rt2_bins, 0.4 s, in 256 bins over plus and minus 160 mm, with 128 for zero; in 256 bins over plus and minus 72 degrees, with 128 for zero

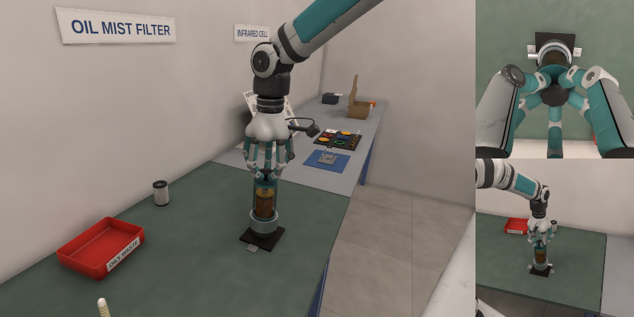R 535 40 191, 0 0 -100, 55 83 0, 29, tips 0 -21 145, 20 -7 145, 14 18 145, -13 19 145, -22 -7 145. Base. Camera 152 486 483, 67 -62 -40, -67 -74 1

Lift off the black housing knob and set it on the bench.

0 128 128 129 128 128 209 232 128 128 128 128 128 128 128 128 128 128 128 128 128 128 128 128 128 128
